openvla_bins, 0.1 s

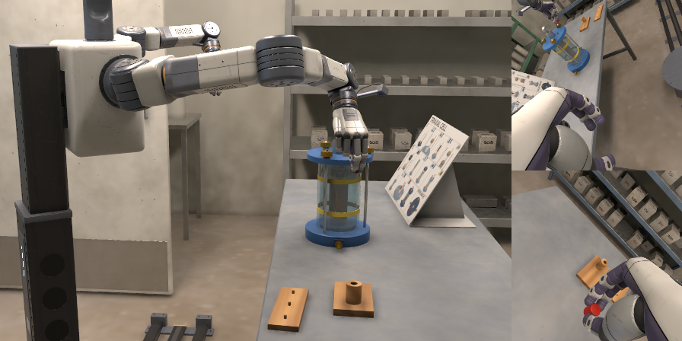R 239 -11 1537, 0 97 23, 12 23 -97, 8, tips 15 34 124, 24 56 125, 6 57 125, -10 43 55, -22 42 51. L -148 -281 2272, -1 97 23, -37 -22 90, 39, tips 15 -20 125, 23 -73 125, 7 -74 125, -10 -40 66, -21 -39 59. Base. Camera 577, 0 -97 -23

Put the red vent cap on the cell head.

122 116 142 129 129 127 0 128 128 128 128 128 128 128 128 128 128 128 128 128 128 128 128 128 128 128 128 128 103 128 128 128 128 128 128 128 128 128 128 128 128 128 128 128 128 128 128
